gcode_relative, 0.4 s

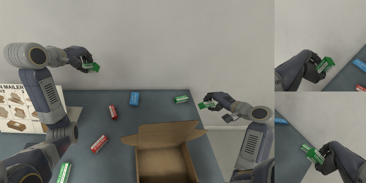R 469 -386 154, 30 8 -95, 92 24 31, 28, tips 14 25 124, 21 68 125, 5 68 125, -12 68 121, -27 65 109. L 541 225 354, 30 -8 -95, -92 25 -31, 28, tips 15 -25 124, 21 -67 125, 5 -68 125, -12 -67 122, -27 -64 109. Base. Head 0 50. Camera 113 1 690, 64 0 -77, 0 -100 0

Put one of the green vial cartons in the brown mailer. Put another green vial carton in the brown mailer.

T1 G91 G1 X0.2 Y-0.5 Z-0.4 A0.0 B0.0 C0.0 S13.0
T2 G91 G1 X0.3 Y-0.6 Z0.0 A0.0 B0.0 C0.0 S12.9
M100 (base) -98.1 -41.0 0.1
